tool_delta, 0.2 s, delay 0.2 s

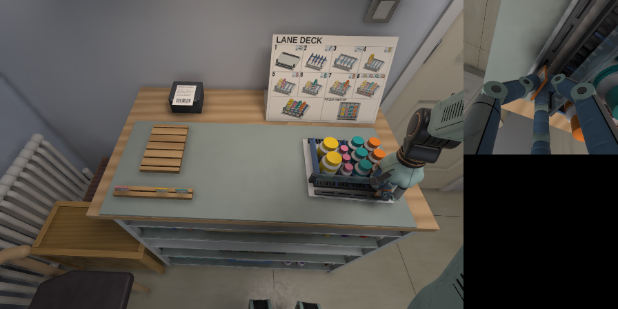R 435 588 299, 11 99 -4, 10 3 99, 0, tips 0 -10 147, 6 4 146, -6 4 147. Base. Head 3 54. Camera 1512, 0 81 59, 100 0 0

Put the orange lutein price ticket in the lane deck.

R502500504498496502499t501513493i488491492m512491492
